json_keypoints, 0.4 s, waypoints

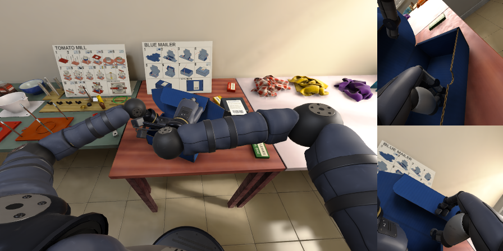R 494 135 172, 60 8 -79, 80 -12 59, 34, tips 15 24 124, 24 70 126, 4 76 125, -10 40 64, -22 40 58. L 471 204 15, 1 -1 -100, -46 89 -1, 0, tips 15 -50 118, 24 -43 123, 6 -35 121, -10 -42 60, -22 -41 55. Base. Camera 123 21 521, 66 19 -73, 28 -96 0
{"right": {"points": [421.5, 124.8, 267.7, 472.0, 138.0, 156.4, 515.2, 131.3, 188.3], "thumb": [15.2, 23.8, 124.5], "index": [23.6, 70.2, 125.6], "middle": [4.5, 75.8, 124.7], "ring": [-9.8, 39.8, 64.5], "little": [-21.7, 39.7, 57.9]}, "left": {"points": [469.5, 205.1, 135.2, 465.9, 213.2, 15.1, 475.1, 195.4, 15.3], "thumb": [14.7, -50.2, 117.6], "index": [24.0, -43.3, 122.8], "middle": [5.6, -35.2, 120.5], "ring": [-9.7, -41.7, 60.5], "little": [-21.5, -40.6, 54.9]}, "base": [0.0, 0.0, 0.000]}

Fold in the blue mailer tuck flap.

{"right": {"points": [408.0, 128.1, 299.1, 449.4, 142.8, 181.2, 510.0, 133.4, 225.6], "thumb": [15.3, 14.5, 124.4], "index": [23.9, 79.2, 125.6], "middle": [3.2, 91.3, 124.9], "ring": [-9.9, 39.8, 66.2], "little": [-21.7, 39.7, 58.8]}, "left": {"points": [470.8, 205.1, 122.3, 466.3, 214.2, 2.4, 475.5, 196.4, 2.3], "thumb": [8.4, -45.7, 119.5], "index": [29.9, -52.2, 126.5], "middle": [-0.4, -49.0, 128.6], "ring": [-9.8, -41.7, 60.4], "little": [-21.2, -40.6, 55.0]}, "base": [0.0, 0.0, -0.001]}
